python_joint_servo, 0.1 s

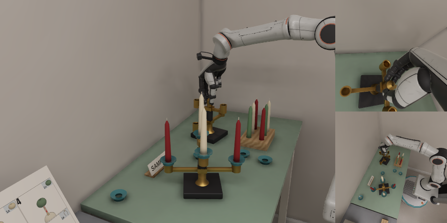R joints 8 27 76 -31 63 17, 742 -111 184, -14 12 -98, 80 -57 -19, 21, tips 22 43 175, 34 84 178, 9 88 179, -14 58 81, -31 58 74. Torso joints 368. Base. Camera 111 1088 627, 55 -76 -34, -82 -58 -3
arm.servo_j([0.139, 0.464, 1.327, -0.541, 1.106, 0.292])
arm.gripper.move(0.021)
arm.move_thumb(0.022, 0.043, 0.175)
arm.move_index(0.034, 0.084, 0.178)
arm.move_middle(0.009, 0.088, 0.179)
arm.move_ring(-0.014, 0.058, 0.081)
arm.move_little(-0.031, 0.058, 0.074)
torso.move(0.368)
base.move(0.000, 0.000, 0.000)

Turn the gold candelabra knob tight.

arm.servo_j([0.083, 0.512, 1.251, -0.775, 1.330, 0.683])
arm.gripper.move(0.006)
arm.move_thumb(0.022, 0.055, 0.173)
arm.move_index(0.032, 0.076, 0.175)
arm.move_middle(0.008, 0.075, 0.174)
arm.move_ring(-0.014, 0.059, 0.080)
arm.move_little(-0.031, 0.059, 0.073)
